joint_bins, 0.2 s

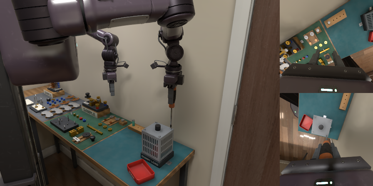R joints 96 5 -111 75 -71 11 24, 512 9 302, 0 0 -100, 68 73 0, 29. L joints 96 84 -122 125 -68 -14 -57, 314 341 249, 0 0 -100, -9 -100 0, 44. Torso joints 946. Base. Camera 116 -721 647, 30 88 -36, 94 -33 -1

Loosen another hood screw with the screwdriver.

127 127 129 126 127 128 211 1 128 128 128 128 129 128 128 103 129 128 128 128
